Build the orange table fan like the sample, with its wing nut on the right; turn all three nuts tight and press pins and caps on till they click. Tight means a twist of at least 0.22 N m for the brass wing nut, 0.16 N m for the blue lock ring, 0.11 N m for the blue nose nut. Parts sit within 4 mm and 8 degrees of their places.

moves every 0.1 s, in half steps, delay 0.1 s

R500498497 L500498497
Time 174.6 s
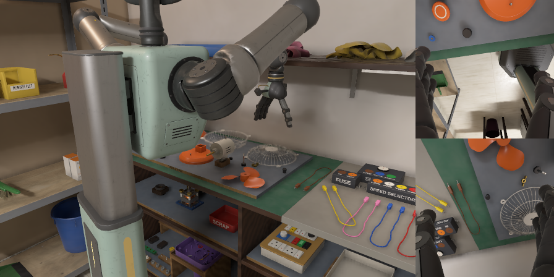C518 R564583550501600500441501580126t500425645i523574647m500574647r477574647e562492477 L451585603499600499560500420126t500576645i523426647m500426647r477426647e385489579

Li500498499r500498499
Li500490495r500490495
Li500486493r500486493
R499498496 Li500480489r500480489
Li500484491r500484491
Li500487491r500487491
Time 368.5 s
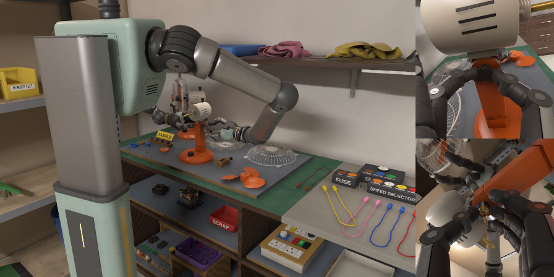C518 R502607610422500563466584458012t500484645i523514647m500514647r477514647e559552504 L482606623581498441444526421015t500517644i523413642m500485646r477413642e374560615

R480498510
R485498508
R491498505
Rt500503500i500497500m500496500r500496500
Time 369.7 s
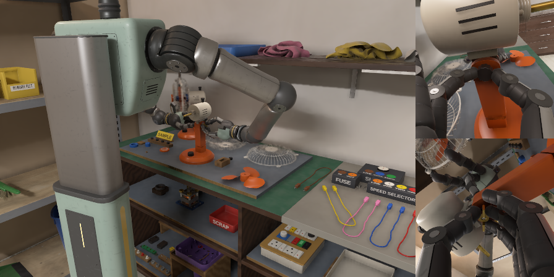C518 R499607613422501563469586460004t500486645i523506647m500508647r477506647e559552507 L482606623581498441444526421015t500517644i523413642m500485646r477413642e374560615

Rt500516493m500492497r500494497
R496500496482500516500t500515492i500496498m500490496r500492496
R493504493449500542500t500516492i500497498m500489495r500490495
R492506491427500559500t500517491i500497498m500488494r500488494
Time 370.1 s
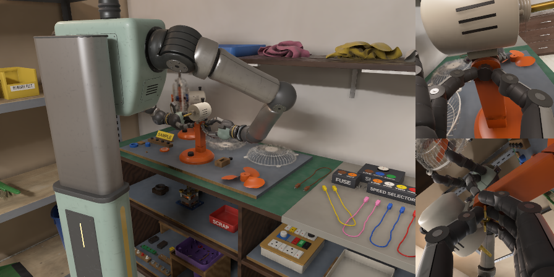C518 R499607613422500563461579452000t500491644i523501644m500508647r477507647e558554505 L482606623581498441444526421015t500517644i523413642m500485646r477413642e374560615

R491504490418500564500
R489502488415500567500t500518491i500498499m500487494r500487494
R489500488415500567500
R489498488416500568500e495512488
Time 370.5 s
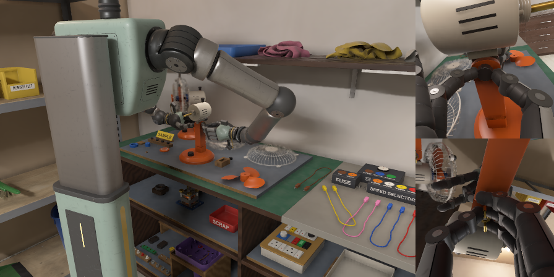C518 R497608612423500563437515423000t500492644i523499642m500508647r477507647e557557501 L482606623581498441444526421015t500517644i523413642m500485646r477413642e374560615

R489496488418500567500e495512488
R491494490418500567500
R491492490415498567500
R492490491415498567500
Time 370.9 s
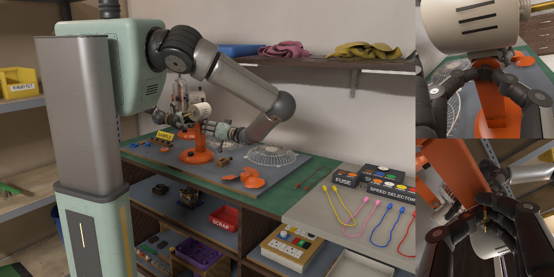C518 R496607610423500563449441438000t500492644i523498642m500507647r477507647e556560497 L482606623581498441444526421015t500517644i523413642m500485646r477413642e374560615

R493490493418500567500
R493488493418500567500
R495488494416500566500
R497488497416500566500e493510493
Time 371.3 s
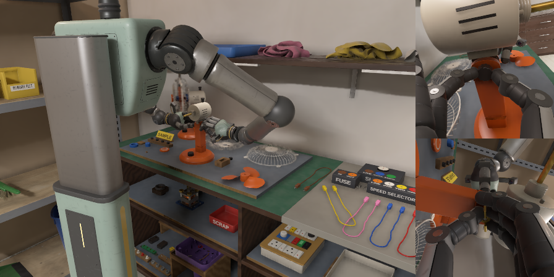C518 R495606609423500563485403481000t500492644i523498642m500508647r477507647e555562494 L482606623581498441444525421015t500517644i523413642m500485646r477413642e374560615

R499488499416500568500e493510495
R499490499435500554500
R499494499468498527500
Rt500516491r500485492
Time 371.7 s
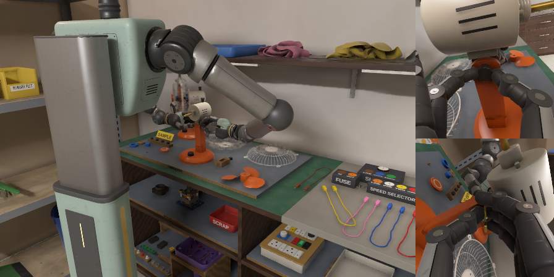C518 R495604609423500564529411535000t500492644i523498642m500508647r477508647e553564492 L482606623581498441444525421015t500517644i523413642m500485646r477413642e374560615

hold
R496498496499500499500
hold
hold
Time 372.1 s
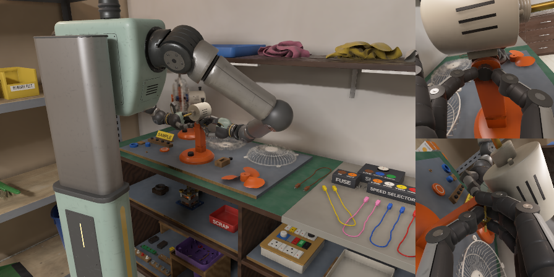C518 R496604609423500563532414539000t500492644i523498642m500508647r477508647e553564492 L482606623581498441444525422015t500517644i523413642m500485646r477413642e374560615

Rt500513493m500489495r500488494
Rt500505498m500496498r500495498
Rt500499500m500501500r500501500
Ri500501500
Rt500499500i500502500r500501500
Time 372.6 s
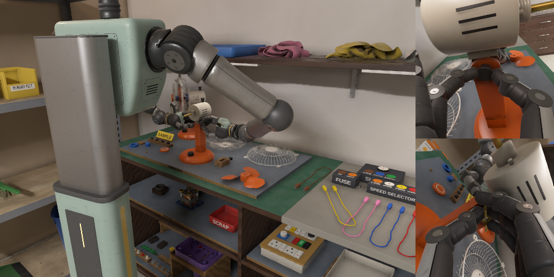C518 R495604609422501563532414540002t500490644i523499642m500510647r477509647e553564492 L482606623581498441444526422015t500517644i523413642m500485646r477413642e374560615

Rt500499500m500500499r500501500
Rt500497500i500504501m500502500r500503500
Rt500494500i500508502m500506499r500507499
Rt500493500i500511503
Rt500496501i500510504m500503500r500505499
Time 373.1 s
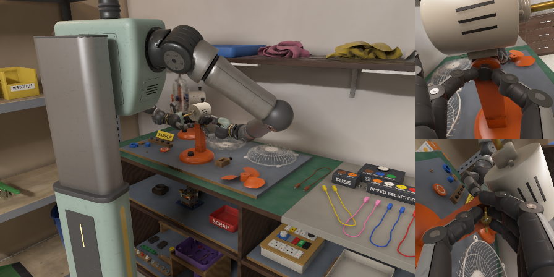C518 R495603609422501563531414540010t500486644i523505643m500514646r477514647e553564492 L482606623581498441444526422015t500517644i523413642m500485646r477413642e374560615

Ri500508503r500501500 Lt500474487m500543470
R506498495i500505502r500499500
R512498489i500504501
R515498487
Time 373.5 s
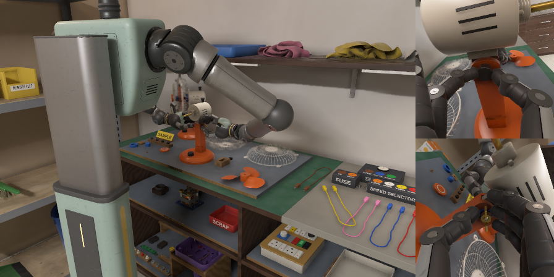C518 R496603609422501563531414539013t500484645i523512646m500515647r477515646e554564492 L482606623581498441444526422015t500517644i523413642m500485646r477413642e374560615

R513498485504500499500
R508502488531500477500
R502506493563500450500
R500506497579500436500
